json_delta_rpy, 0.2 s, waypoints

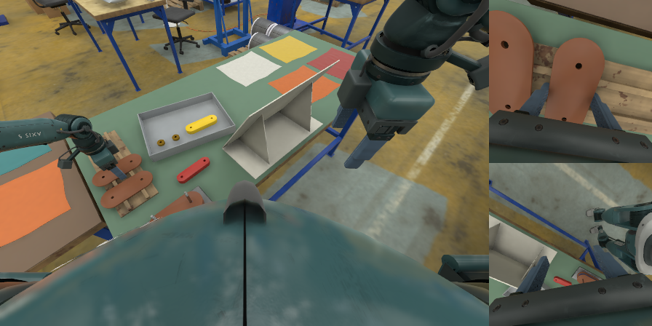R 314 -172 1184, 1 0 -100, -100 4 -1, 80. L 465 456 860, 0 -1 -100, 74 68 0, 71. Base. Head 0 55. Camera 101 0 1420, 57 0 -82, 0 -100 0

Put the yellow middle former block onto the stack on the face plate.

{"left": {"position": {"x": -0.1, "y": 0.0, "z": 0.0}, "rotation": {"roll": 0.0, "pitch": 0.0, "yaw": -0.2}, "grip": 0.55}, "base": {"forward": 0.0, "left": 0.1, "turn_left": 0.0}, "head": {"pan": 0.0, "tilt": -0.1}}
